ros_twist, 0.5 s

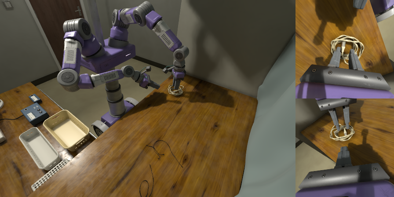R 489 1 55, 60 57 -56, 69 -72 0, 0. L 580 83 53, -1 1 -100, -70 71 1, 28. Camera 867 -600 579, -45 59 -66, 80 61 0

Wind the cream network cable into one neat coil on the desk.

right_twist: {linear: {x: 0.000, y: 0.000, z: 0.000}, angular: {x: 0.00, y: 0.00, z: 0.00}}
right_gripper: {position: 0.000}
left_twist: {linear: {x: 0.004, y: -0.004, z: -0.013}, angular: {x: 0.00, y: 0.00, z: 0.01}}
left_gripper: {position: 0.028}
